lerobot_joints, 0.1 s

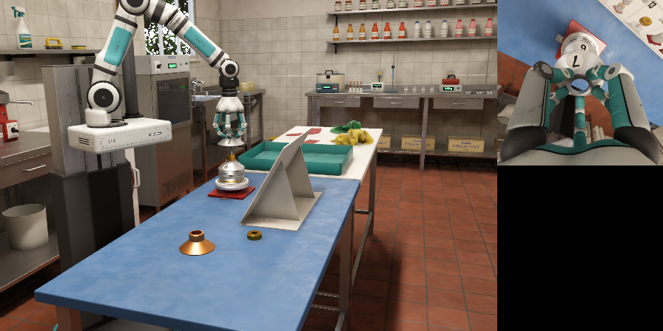R joints -55 15 117 0 48 144, 324 373 238, 0 0 -100, 1 -100 0, 41, tips 0 -29 145, 27 -9 145, 17 23 145, -17 22 145, -27 -9 145. Torso joints 738. Base. Camera 1572 -865 543, -66 71 -24, 73 68 -2
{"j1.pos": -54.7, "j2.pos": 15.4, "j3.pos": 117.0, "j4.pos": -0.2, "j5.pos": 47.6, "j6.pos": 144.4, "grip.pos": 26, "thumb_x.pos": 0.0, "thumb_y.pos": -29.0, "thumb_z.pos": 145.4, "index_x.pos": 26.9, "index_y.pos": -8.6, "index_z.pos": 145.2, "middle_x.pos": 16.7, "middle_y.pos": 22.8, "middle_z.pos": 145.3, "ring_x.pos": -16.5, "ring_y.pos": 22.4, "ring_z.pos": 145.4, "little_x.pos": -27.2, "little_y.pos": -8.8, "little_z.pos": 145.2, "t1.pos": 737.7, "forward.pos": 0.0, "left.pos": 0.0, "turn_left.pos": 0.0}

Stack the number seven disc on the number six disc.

{"j1.pos": -54.6, "j2.pos": 17.8, "j3.pos": 118.1, "j4.pos": -0.2, "j5.pos": 44.3, "j6.pos": 144.3, "grip.pos": 16, "thumb_x.pos": 0.0, "thumb_y.pos": -28.3, "thumb_z.pos": 145.4, "index_x.pos": 24.2, "index_y.pos": -7.7, "index_z.pos": 144.1, "middle_x.pos": 15.4, "middle_y.pos": 20.8, "middle_z.pos": 144.5, "ring_x.pos": -15.5, "ring_y.pos": 21.1, "ring_z.pos": 145.0, "little_x.pos": -25.1, "little_y.pos": -8.0, "little_z.pos": 144.8, "t1.pos": 737.6, "forward.pos": 0.0, "left.pos": 0.0, "turn_left.pos": 0.0}
